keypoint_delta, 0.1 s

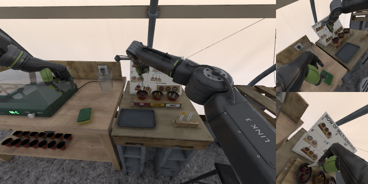R 27 278 542, 18 98 4, 17 -7 98, 0, tips 15 39 124, 17 50 125, 6 45 63, -10 43 56, -22 42 51. L -285 208 307, 24 96 -11, -40 -1 -92, 12, tips 15 -28 124, 15 -66 125, 6 -43 75, -10 -40 66, -21 -39 60. Base. Camera 460, 0 59 81, 100 0 0

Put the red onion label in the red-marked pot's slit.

R501505500497501496499500505t501509497i501493498m500499501r500500500l500500500 L501499500497501495501501504t500500500i499500500m500500500r500500500l501500500 B500500500
